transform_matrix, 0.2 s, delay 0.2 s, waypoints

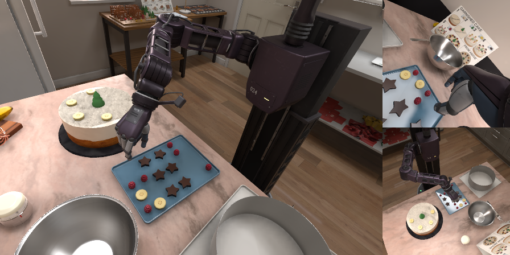R 594 16 123, 3 1 -100, 88 48 3, 26, tips 12 13 105, 12 66 106, 5 36 62, -8 34 56, -18 33 50. Base. Camera 705 366 527, -47 -59 -66, -83 54 11
matrix: -0.476 0.879 0.032 0.594 0.879 0.476 0.012 0.016 -0.005 0.034 -0.999 0.123; gripper: 0.026; thumb: 0.012 0.013 0.105; index: 0.012 0.066 0.106; middle: 0.005 0.036 0.062; ring: -0.008 0.034 0.056; little: -0.018 0.033 0.050
base: 0.000 0.000 0.000

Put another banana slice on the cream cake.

matrix: -0.550 0.835 0.032 0.583 0.835 0.549 0.025 0.112 0.003 0.041 -0.999 0.065; index: 0.012 0.065 0.106
